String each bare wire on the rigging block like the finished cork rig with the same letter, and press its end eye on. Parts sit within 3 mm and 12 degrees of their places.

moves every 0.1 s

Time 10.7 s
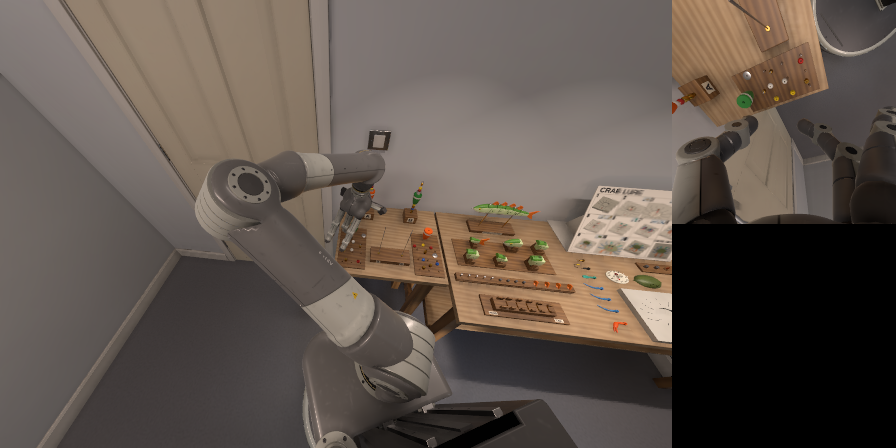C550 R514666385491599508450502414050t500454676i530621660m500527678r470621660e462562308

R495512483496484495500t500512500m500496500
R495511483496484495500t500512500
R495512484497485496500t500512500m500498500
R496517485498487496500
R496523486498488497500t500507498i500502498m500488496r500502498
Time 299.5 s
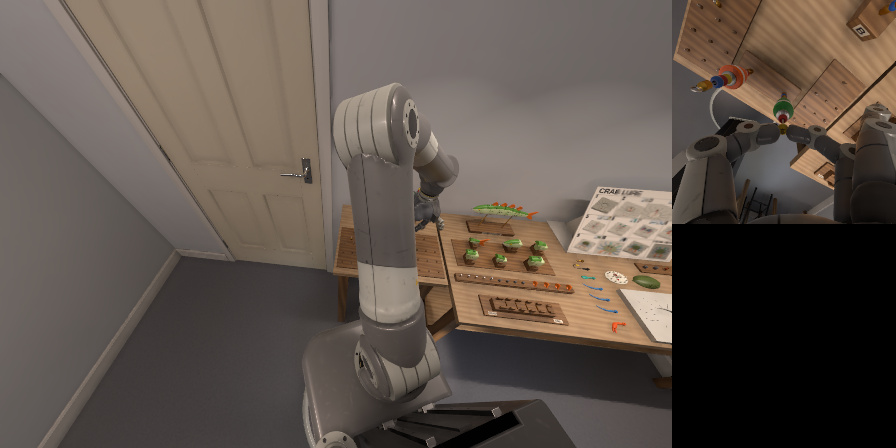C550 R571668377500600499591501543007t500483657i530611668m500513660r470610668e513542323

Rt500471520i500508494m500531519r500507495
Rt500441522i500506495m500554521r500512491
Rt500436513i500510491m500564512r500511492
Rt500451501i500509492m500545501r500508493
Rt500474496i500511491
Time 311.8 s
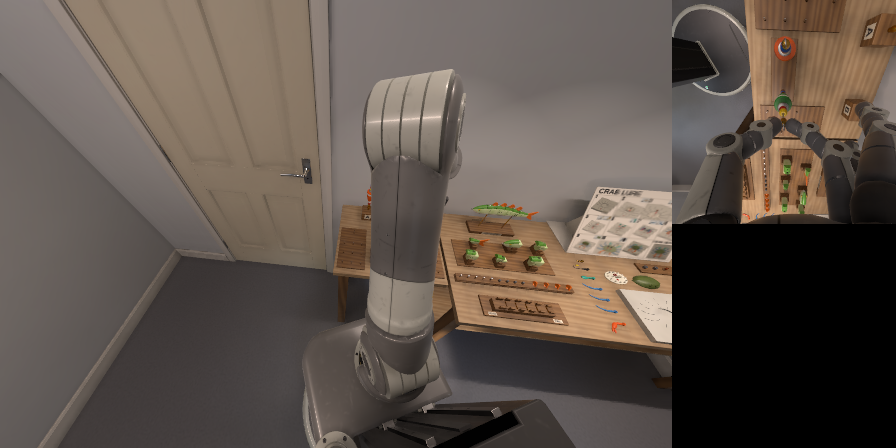C550 R570660377500600502514498599004t500485675i530600673m500512678r470600674e521534312

hold
hold
R500502500
R500503500
R500503500
hold
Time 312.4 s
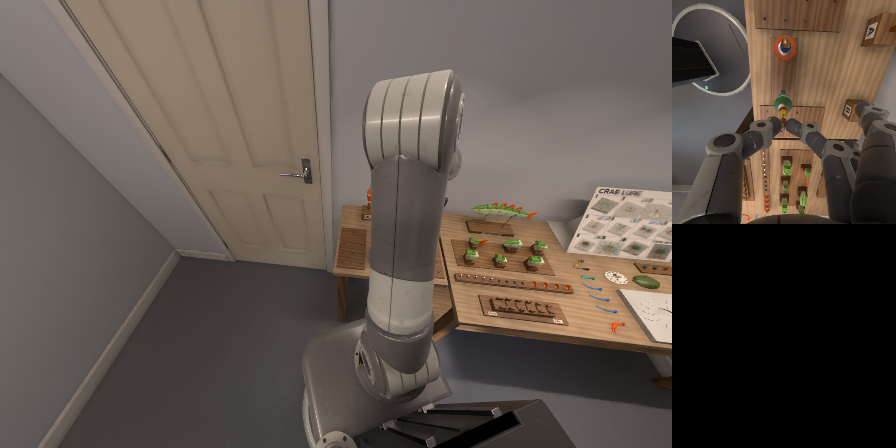C550 R570661377500600502514498599004t500485675i530600673m500512678r470600674e521534312

R500502500
hold
hold
hold
R499501500
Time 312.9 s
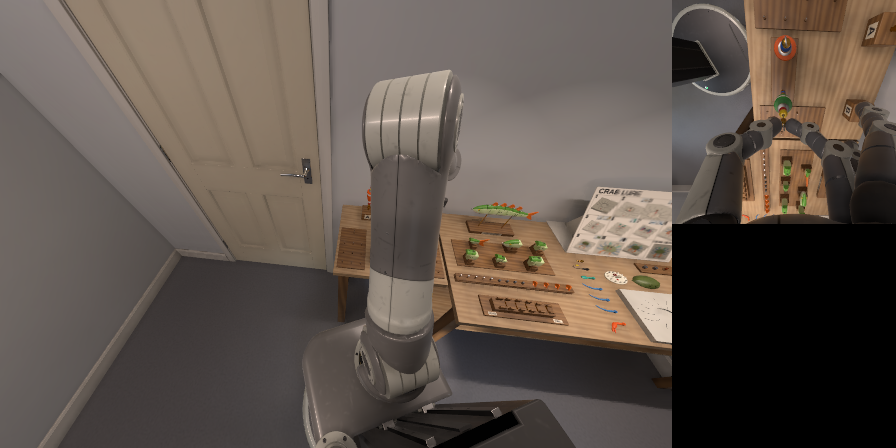C550 R570661377500600502514498599003t500485675i530600673m500512678r470600674e521534313

R499502500
R500502500
R501503499
hold
hold
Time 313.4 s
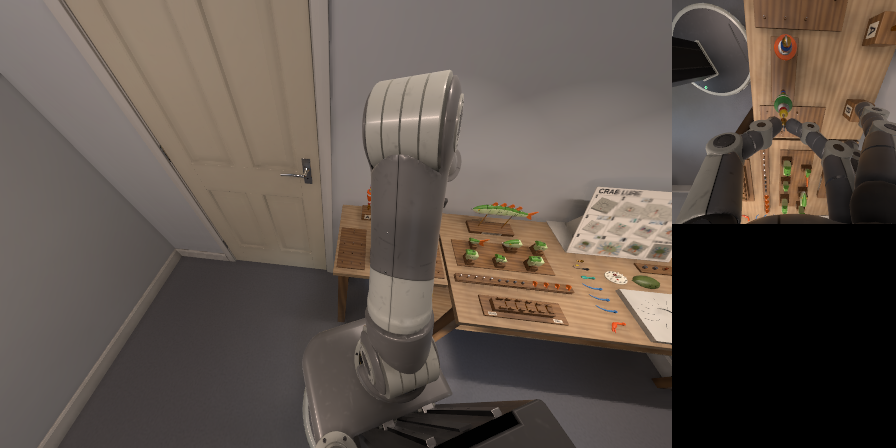C550 R570662377501600502514498599003t500485675i530600673m500512677r470600674e522534313

R499502500
hold
Rt500507498i500502499m500490497r500502499
Rt500515493i500504498m500478490r500504498
R499503500t500524487i500502499m500465480r500502499
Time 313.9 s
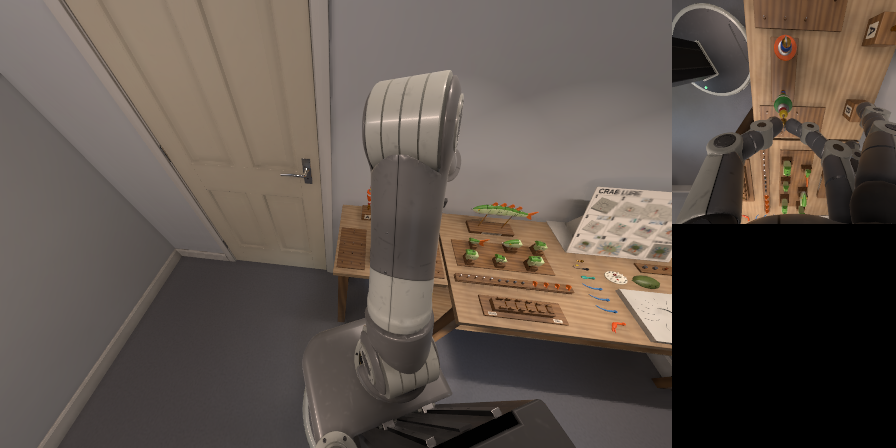C550 R570662377501600502514498599002t500486675i530601673m500512678r470601673e522534313

R499504500t500526486i500498501m500461477r500498501
Ri500495503r500495502
R499504500i500494503m500461476r500494503
Rr500495502
Ri500497502
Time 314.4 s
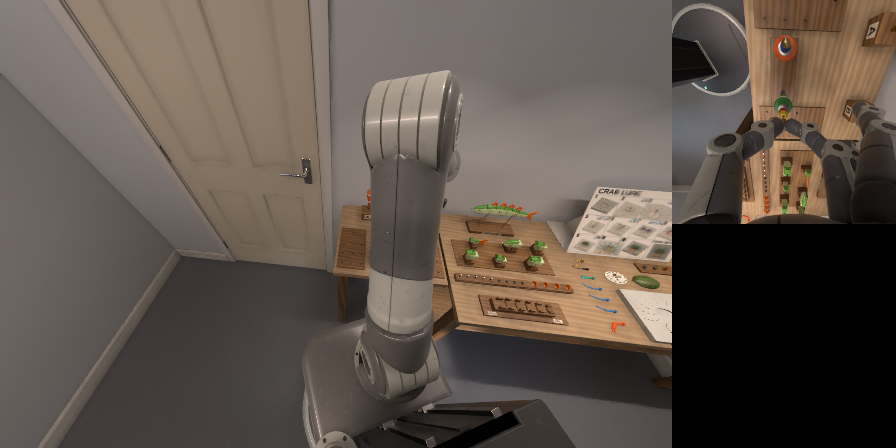C550 R570662377501600502514498599000t500488674i530596675m500511677r470596676e521535313

hold
R500504500
hold
hold
R499504499
hold
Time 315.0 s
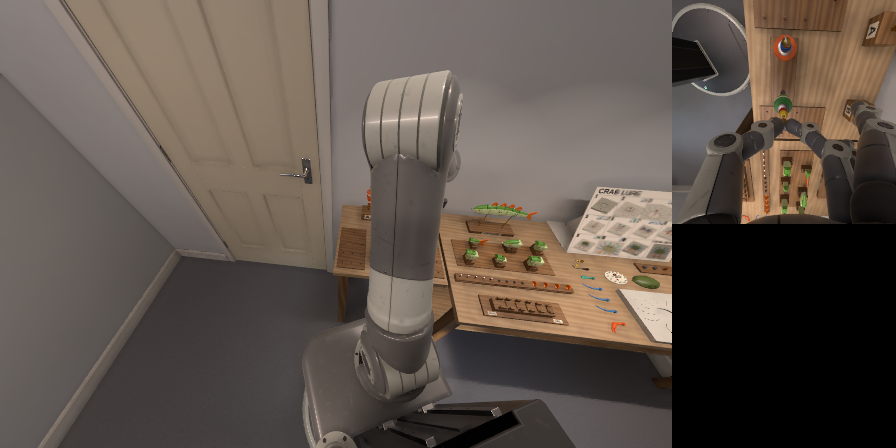C550 R570662377501600502514498599000t500488674i530596676m500511677r470595676e522534313

R500505499
hold
R500506499
R499505499
hold
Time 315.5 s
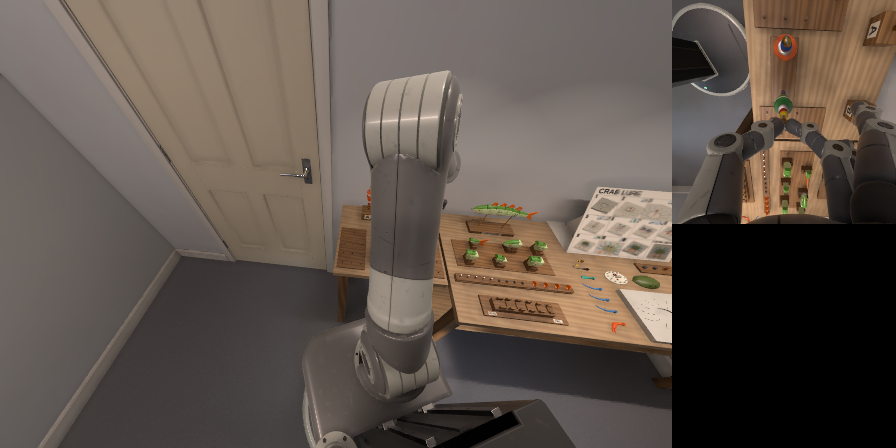C550 R570663376501600502514498599000t500488674i530596676m500511677r470595676e522535314

hold
hold
R499504499
R499504498
R499505498
